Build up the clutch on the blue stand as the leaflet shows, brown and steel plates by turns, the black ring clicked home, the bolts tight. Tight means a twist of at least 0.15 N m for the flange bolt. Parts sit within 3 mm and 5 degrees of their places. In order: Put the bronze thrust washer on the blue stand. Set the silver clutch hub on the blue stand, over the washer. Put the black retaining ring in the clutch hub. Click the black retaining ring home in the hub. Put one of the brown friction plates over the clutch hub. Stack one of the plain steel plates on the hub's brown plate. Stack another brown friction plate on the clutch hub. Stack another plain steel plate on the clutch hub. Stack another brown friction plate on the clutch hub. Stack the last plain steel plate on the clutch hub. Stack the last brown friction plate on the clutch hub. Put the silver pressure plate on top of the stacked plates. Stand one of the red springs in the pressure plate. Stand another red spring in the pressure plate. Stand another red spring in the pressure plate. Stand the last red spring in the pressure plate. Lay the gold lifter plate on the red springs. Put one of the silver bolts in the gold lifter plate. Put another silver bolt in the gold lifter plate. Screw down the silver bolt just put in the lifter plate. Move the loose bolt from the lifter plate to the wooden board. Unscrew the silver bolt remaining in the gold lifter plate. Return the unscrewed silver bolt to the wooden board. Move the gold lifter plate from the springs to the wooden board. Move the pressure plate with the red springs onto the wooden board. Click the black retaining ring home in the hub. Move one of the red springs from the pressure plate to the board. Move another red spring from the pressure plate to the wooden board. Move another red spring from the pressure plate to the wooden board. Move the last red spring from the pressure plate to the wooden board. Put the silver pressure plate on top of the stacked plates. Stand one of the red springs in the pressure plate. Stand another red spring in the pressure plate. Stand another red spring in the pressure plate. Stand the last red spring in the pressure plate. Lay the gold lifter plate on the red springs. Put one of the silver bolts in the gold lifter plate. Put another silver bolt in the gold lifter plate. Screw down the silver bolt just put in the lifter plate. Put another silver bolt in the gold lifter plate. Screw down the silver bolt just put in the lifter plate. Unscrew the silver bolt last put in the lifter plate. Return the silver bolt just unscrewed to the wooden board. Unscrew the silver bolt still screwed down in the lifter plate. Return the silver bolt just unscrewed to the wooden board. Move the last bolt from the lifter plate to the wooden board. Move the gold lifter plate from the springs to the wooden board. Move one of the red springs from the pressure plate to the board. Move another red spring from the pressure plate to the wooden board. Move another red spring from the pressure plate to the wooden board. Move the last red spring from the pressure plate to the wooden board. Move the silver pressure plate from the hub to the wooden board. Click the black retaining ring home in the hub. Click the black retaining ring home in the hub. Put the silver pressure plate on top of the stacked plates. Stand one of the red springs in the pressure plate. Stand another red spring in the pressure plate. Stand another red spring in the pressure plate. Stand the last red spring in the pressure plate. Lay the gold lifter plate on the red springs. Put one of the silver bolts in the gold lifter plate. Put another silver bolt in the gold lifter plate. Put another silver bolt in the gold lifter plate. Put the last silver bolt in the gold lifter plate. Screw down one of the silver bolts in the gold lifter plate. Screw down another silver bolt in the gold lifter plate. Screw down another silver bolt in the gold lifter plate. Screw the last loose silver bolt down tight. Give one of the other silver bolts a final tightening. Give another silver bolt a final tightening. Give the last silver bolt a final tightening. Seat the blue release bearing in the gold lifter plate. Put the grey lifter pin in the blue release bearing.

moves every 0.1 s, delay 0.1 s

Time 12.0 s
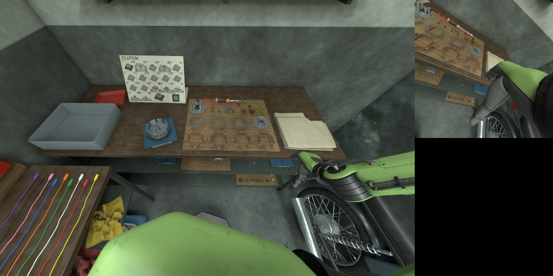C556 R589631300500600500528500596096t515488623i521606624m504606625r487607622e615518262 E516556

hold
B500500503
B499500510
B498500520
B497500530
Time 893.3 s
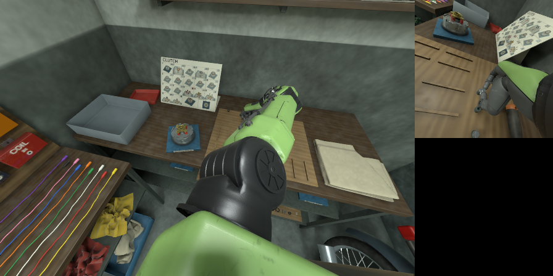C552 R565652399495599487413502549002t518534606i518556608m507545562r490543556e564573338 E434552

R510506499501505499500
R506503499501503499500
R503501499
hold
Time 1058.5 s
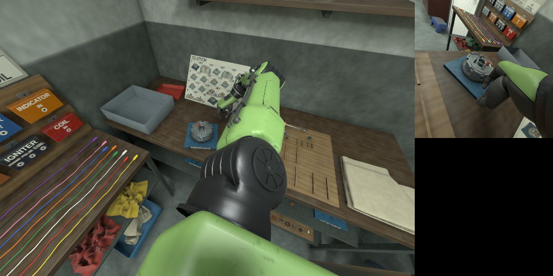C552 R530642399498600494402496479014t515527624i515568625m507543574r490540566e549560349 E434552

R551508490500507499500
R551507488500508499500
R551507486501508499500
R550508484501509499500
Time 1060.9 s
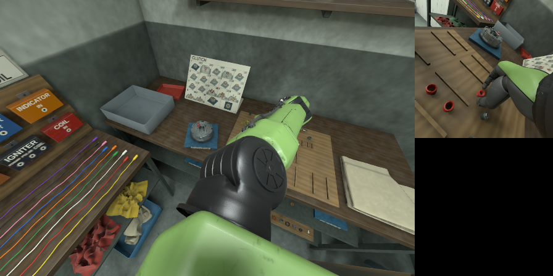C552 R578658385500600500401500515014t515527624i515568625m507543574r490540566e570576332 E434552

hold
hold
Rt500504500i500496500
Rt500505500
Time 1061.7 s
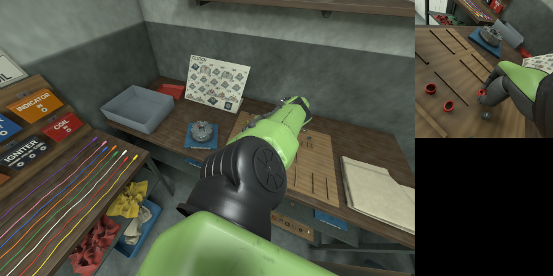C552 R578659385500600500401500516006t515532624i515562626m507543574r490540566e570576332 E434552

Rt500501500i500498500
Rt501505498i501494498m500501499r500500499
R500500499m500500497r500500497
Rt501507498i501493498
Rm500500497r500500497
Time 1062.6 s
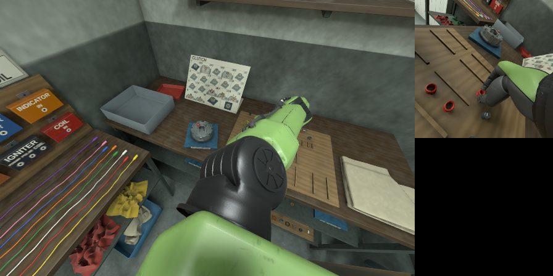C552 R578659385500600500401500516004t515533624i515561625m507543569r490540561e570576332 E434552

R500487500e500487500
R499479499e500481500
R499474499e499478501
R499471499e499477501
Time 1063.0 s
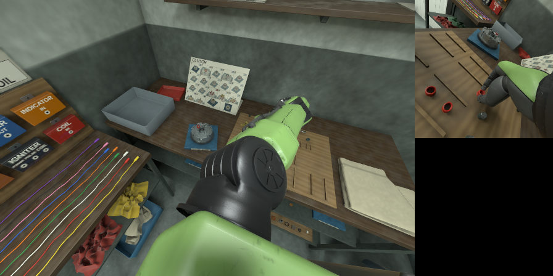C552 R578659385500600500401500517004t515533624i515561626m507544567r490541559e570576332 E434552

R499474499e500477501
R499477499e500478500
R499482498e501479499
R500489498e501485499
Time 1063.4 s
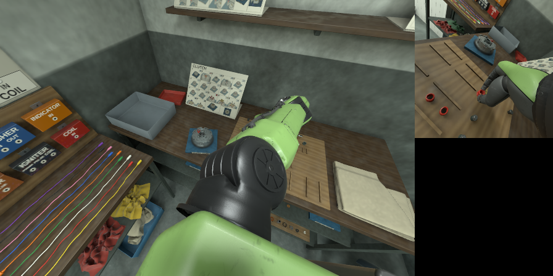C552 R578658385500600500401500516004t515533624i515561626m507545567r490541559e570576332 E434552

R500496499
hold
hold
hold
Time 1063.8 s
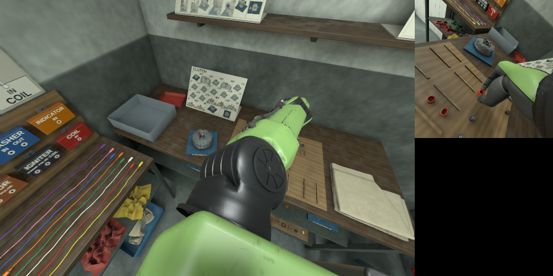C552 R578659385500600500401500517004t515533624i515561626m507545567r490541559e570576332 E434552

hold
R487500501499496501500
R473501503499492501500
R461503505499488500500
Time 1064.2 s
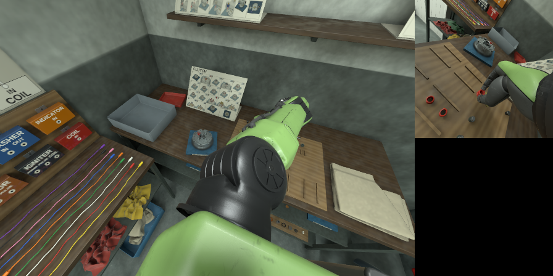C552 R576659385500600500401500514004t515533624i515561626m507545567r490541559e570576332 E434552

R452504505499486500500
R447503503500485501500
R446501501500485501500
R446500499500486501500
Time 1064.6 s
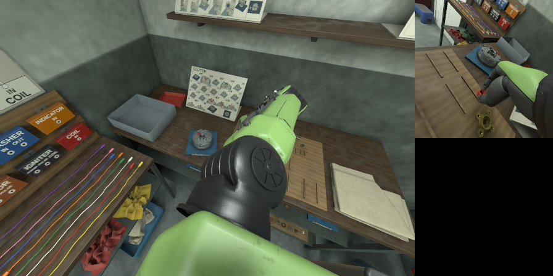C552 R557661387499600499400499495004t515533624i515561626m507545567r490541559e565570338 E434552

R445498497500486501500
R445496497500486501500
R446493496500486500500
R447490495500486501500
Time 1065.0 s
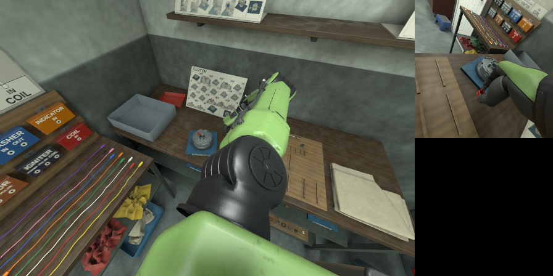C552 R533661386499600499404498473004t515533624i515561626m507545567r490541559e556563345 E434552

R449487493499487501500
R452487491499487501500
R457489489499488500500
R468496487500491499500
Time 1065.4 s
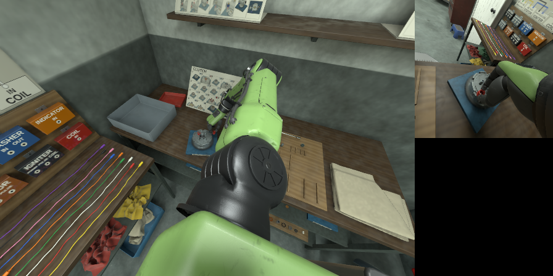C552 R511656383499600498411498454004t515533624i515561626m507545567r490541559e544556351 E434552

R480504487502494499500
R490506490502496500500
R495504494
R498502497
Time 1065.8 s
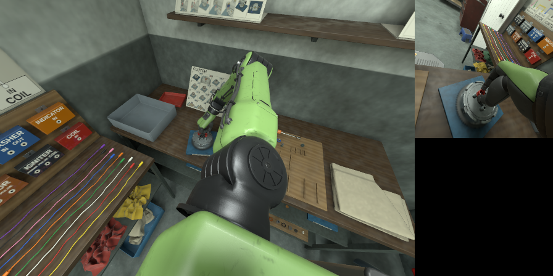C552 R501656378500600499416500445004t515533624i515561626m507545567r490541559e538553353 E434552

hold
hold
hold
hold
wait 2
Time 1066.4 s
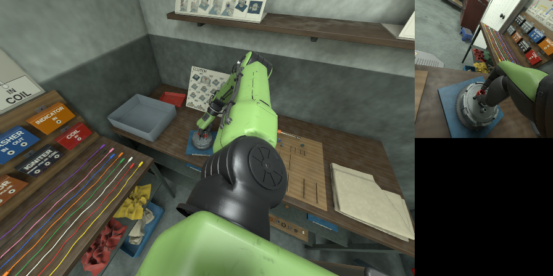C552 R500657377500600500416500445004t515533624i515561626m507545567r490541559e537553353 E434552

R499502500500502500500t499506499i501493498m500500499
R498503500500505500500
R498502499500505500500
R499501499500503500500
R500501499501502500500
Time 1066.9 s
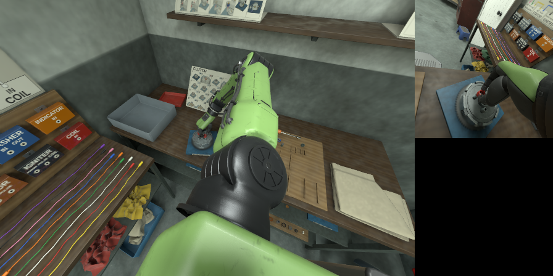C552 R500657377500600499414500449005t514533625i516560625m507545566r490541559e538553353 E434552

hold
hold
hold
Rt501507498
hold
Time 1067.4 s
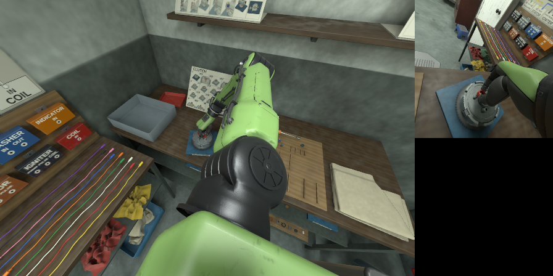C552 R500658377500600500413500451004t514533625i516560625m507545566r490541559e539554353 E434552

R499500500
R499501500
R500503500
R500504500
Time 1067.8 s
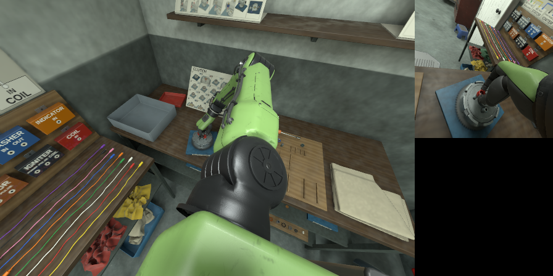C552 R500658377500600500413500451004t514533625i515560625m507545566r490541559e539554353 E434552

R500504500
R500504500
R501505500
R501505500
